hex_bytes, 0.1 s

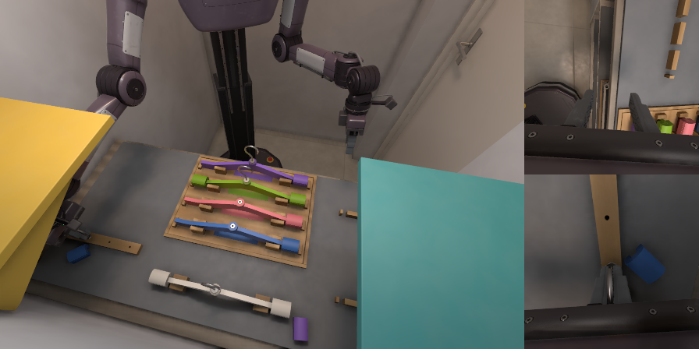R -532 681 229, 0 100 0, -21 0 -98, 4. L 278 592 492, 7 96 -26, -23 -24 -94, 48. Base. Camera 1595, 0 84 54, 100 1 0

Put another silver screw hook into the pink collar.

8317E97AD800800800FFF800800800800800800907800800800
